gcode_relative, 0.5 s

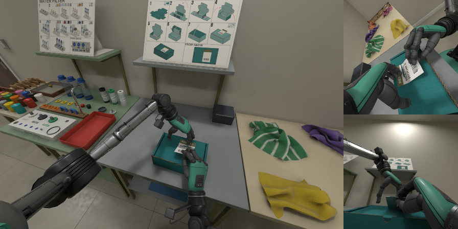R 398 -25 110, 91 35 -24, 36 -33 87, 0, tips 15 40 124, 23 51 124, 6 53 125, -11 43 56, -22 42 51. L 476 1 95, 2 13 -99, 9 99 14, 69, tips 15 -4 124, 21 -89 126, 4 -88 125, -12 -90 122, -28 -91 109. Base. Head 4 38. Camera 101 6 560, 77 6 -64, 7 -100 0

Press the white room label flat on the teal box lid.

T1 G91 G1 X-0.4 Y0.0 Z4.9 A0.0 B0.0 C0.0 S4.0
T1 M100 (thumb) -1.1 -8.1 1.5
T1 M100 (index) 0.2 5.1 1.1
T1 M100 (middle) 0.1 5.2 1.2
T2 G91 G1 X0.0 Y0.0 Z-1.6 A0.0 B0.0 C0.0 S71.1
T2 M100 (middle) 0.1 -0.9 0.4
